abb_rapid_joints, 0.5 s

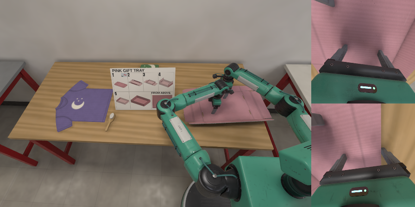R joints 86 0 -85 43 85 -92 -51, 746 12 815, -4 -1 -100, 100 8 -4, 110. L joints 86 30 -89 95 86 -89 -26, 604 109 815, 0 0 -100, -100 1 0, 96. Torso joints 495. Base. Camera -63 437 1777, 58 6 -81, 5 -100 -4
T_ROB_R: MoveAbsJ [85.7,-0.4,-85.2,43.3,84.6,-91.9,-51.1], vmax, fine, tool0;
T_ROB_R: g_MoveTo 110.0;
T_ROB_L: MoveAbsJ [85.8,30.3,-88.7,94.9,86.2,-89.4,-26.1], vmax, fine, tool0;
T_ROB_L: g_MoveTo 96.1;
Set_torso [494.6];
Set_base [0.0,0.0,0.0];

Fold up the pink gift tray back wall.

T_ROB_R: MoveAbsJ [86.4,-3.4,-84.2,36.6,86.9,-96.5,-54.5], vmax, fine, tool0;
T_ROB_L: MoveAbsJ [84.6,30.3,-89.7,94.6,84.6,-88.0,-25.5], vmax, fine, tool0;
T_ROB_L: g_MoveTo 95.9;
Set_torso [493.3];
Set_base [-0.1,-0.1,0.0];
